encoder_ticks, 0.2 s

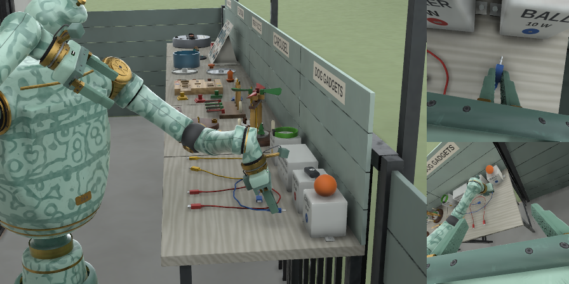R joints 100 52 -42 134 -114 98 30, 384 -116 441, 51 60 -61, 55 -78 -31, 110. L joints 51 27 -38 87 66 -119 97, 594 273 49, 33 19 -93, 47 -88 -2, 11. Torso joints 326. Camera 1237 -1051 712, -51 81 -31, 85 53 -2
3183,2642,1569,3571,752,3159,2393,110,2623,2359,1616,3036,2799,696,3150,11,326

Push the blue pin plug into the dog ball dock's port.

3183,2642,1570,3571,752,3158,2393,110,2655,2323,1613,2953,2767,704,3187,0,326
